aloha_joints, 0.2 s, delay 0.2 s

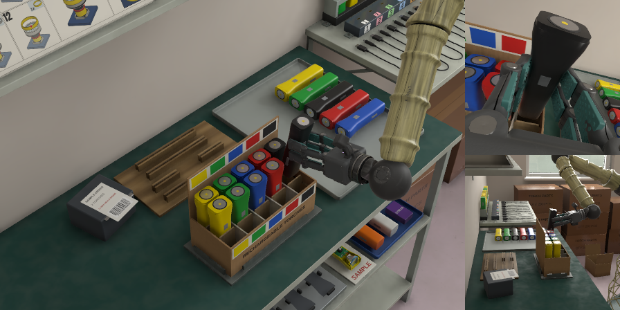R joints 119 30 45 127 -151 -100 136, 757 -190 1017, 86 -46 -21, -48 -87 -6, 39. Torso joints 604. Base. Camera 601 983 2108, 19 -70 -69, -97 -26 -1
[2.085, 0.526, 0.781, 2.213, -2.634, -1.743, 2.370, 0.35, 0.604, 0.000, 0.000, 0.000]

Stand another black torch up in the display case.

[2.100, 0.488, 0.719, 2.198, -2.633, -1.717, 2.431, 0.30, 0.604, 0.000, 0.000, -0.001]
